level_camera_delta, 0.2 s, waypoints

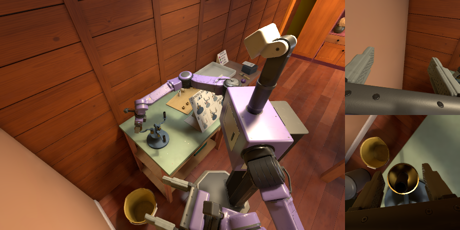R -276 848 702, -30 95 -2, -7 0 100, 66. L -52 455 132, -93 7 35, 36 13 92, 94. Base. Camera 1001, -3 72 69, 100 4 0

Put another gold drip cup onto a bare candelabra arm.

R508467509500502499500 L500500500
